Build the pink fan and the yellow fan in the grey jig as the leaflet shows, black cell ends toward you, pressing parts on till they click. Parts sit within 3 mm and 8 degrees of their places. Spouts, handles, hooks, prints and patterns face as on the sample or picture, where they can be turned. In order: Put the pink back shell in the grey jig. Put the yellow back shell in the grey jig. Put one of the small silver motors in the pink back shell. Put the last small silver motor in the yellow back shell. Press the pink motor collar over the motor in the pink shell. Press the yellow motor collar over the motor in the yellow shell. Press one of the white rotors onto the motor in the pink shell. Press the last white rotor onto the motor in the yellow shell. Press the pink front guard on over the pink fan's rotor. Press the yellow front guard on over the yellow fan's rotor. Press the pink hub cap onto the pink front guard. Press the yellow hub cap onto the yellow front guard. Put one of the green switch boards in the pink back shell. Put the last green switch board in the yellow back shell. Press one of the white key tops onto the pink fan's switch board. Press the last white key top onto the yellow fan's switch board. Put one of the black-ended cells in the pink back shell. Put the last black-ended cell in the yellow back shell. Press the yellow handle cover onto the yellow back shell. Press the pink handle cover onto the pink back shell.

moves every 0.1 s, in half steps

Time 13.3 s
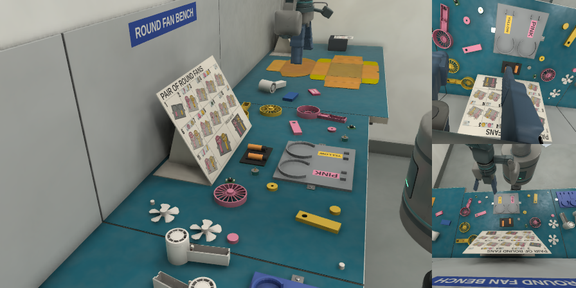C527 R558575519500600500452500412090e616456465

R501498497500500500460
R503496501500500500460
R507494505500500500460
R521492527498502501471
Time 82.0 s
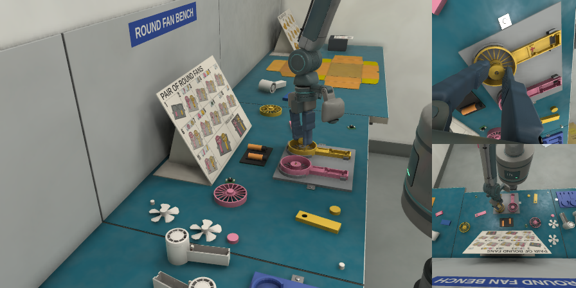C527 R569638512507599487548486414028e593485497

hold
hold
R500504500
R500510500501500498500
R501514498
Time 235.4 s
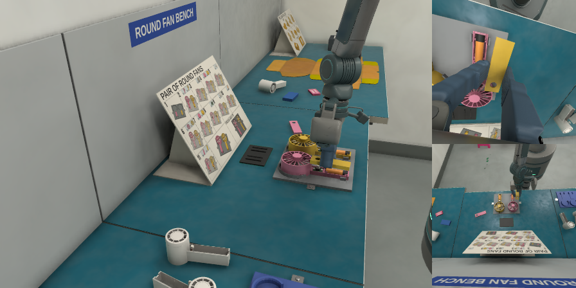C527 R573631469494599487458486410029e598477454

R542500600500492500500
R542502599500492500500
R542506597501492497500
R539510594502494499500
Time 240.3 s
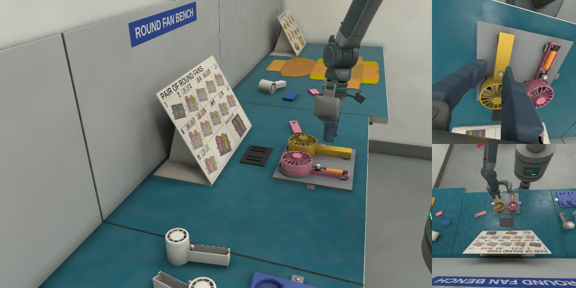C527 R584634508494599487454486412034e611488474

R484482551502536499500
R484488551503536501500
R482490551501536502500
R483494552501536502500
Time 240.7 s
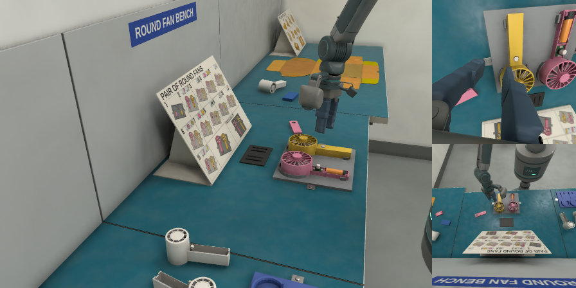C527 R580631521491599489430486430038e612490476

R483494553503536500500
R483496553503536500500
R484498554502536501500
R483500554500536500500
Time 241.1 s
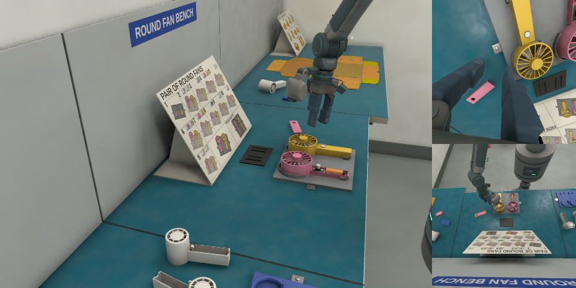C527 R577631531489599492416487448038e611495479

R484502556501536498500
R481502556503536499500
R480504557502536501500
R482508559502536501500
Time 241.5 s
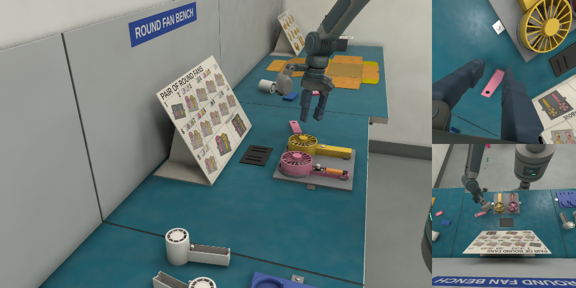C527 R572633545488599496404487475038e610502483

R481512561502536501500
R479518563502534500500
R480524562502532500500
R485526547502522500500
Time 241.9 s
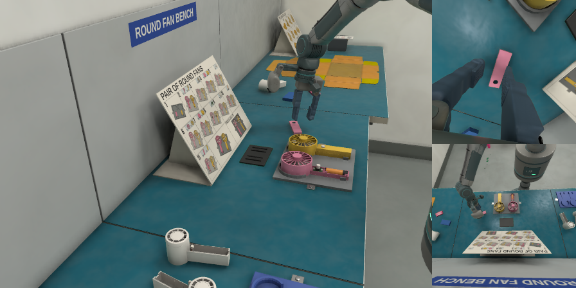C527 R569637557488599498401488497038e609515488

R491520526504510500500
R496508508
hold
R502498498
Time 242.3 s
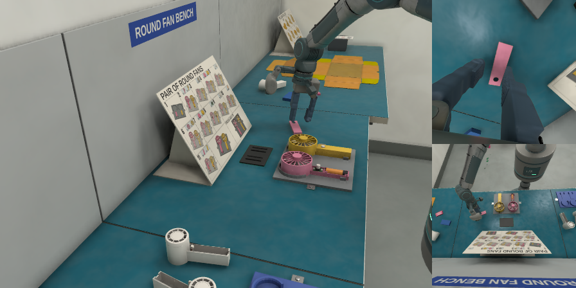C527 R567640561488599500401488501038e608520489

R502498498500500500500
hold
hold
hold
R496502496
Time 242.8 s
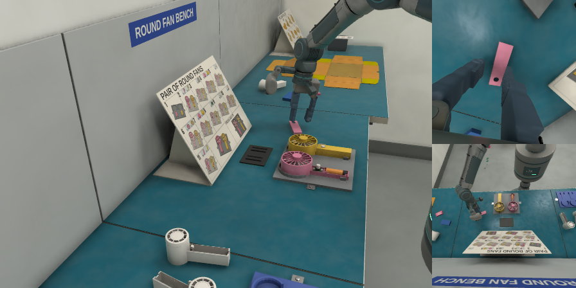C527 R567640561488599500401488501038e608520489

R490510496
R488516496
R492516496
R496518496
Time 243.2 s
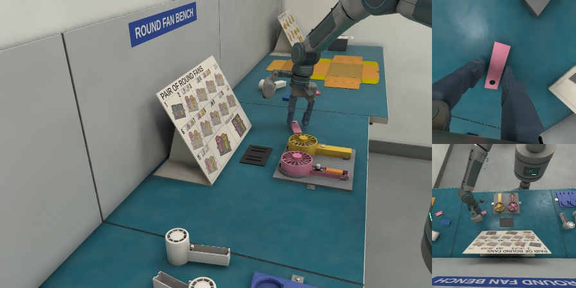C527 R565644561488599500401488501038e607524490

R500520498
R500518498
R500510498
R500504498
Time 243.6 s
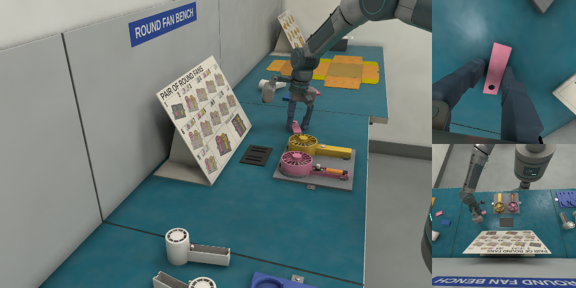C527 R565648561488599500401488501038e606527490

hold
R502498498500500500496
hold
R502498496
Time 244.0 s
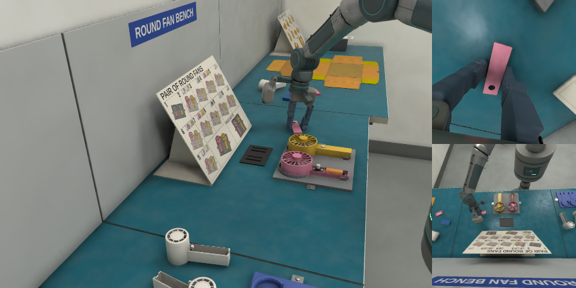C527 R565648561488599500401488501034e606527490

hold
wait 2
R500498498500500502488
hold
hold
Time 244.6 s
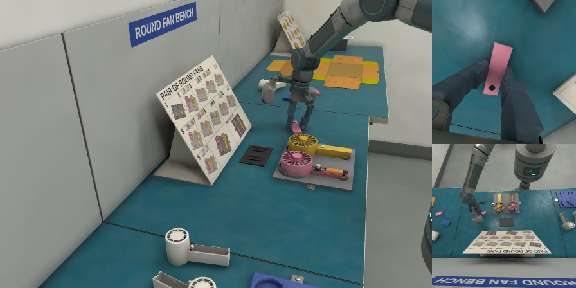C527 R565648561487599500401487501029e606527490

hold
hold
hold
R500494498502500500490
R502488498
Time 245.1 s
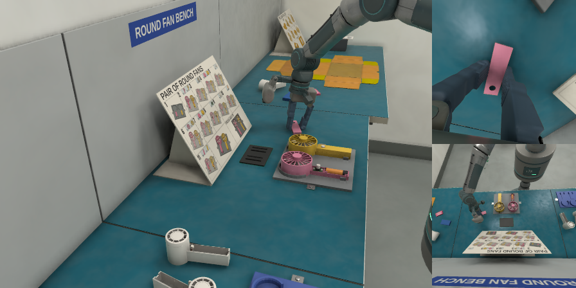C527 R565648561488599500401487501029e606527490

R502472490500496500500
R504448480500492500500
R506436460500484500500
R509440436498474500500
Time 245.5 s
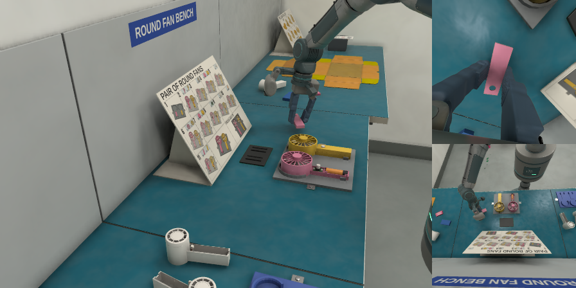C527 R566638555487599500401487492029e607517488

R513454419498466500500
R514464415498464500500
R512472413498464500500
R511480414498464500500
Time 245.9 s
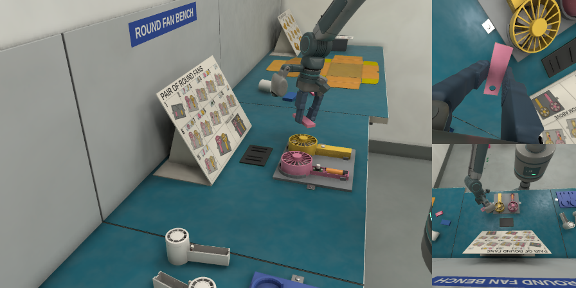C527 R568632538488599496406487467029e608501481

R513484414498464499500
R515486413498464499500
R513488411498464499500
R513492411498464499500
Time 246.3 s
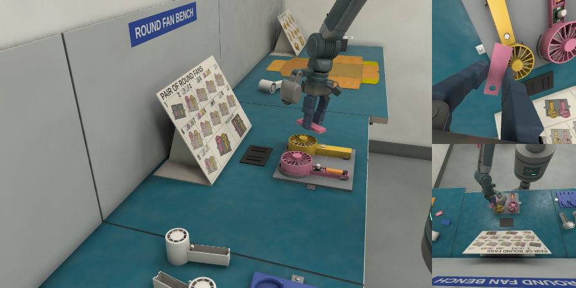C527 R571629520489599493418487444029e607491474

R513494413497464501500
R513496412497464500500
R513498411497464500500
R513500409500464500500
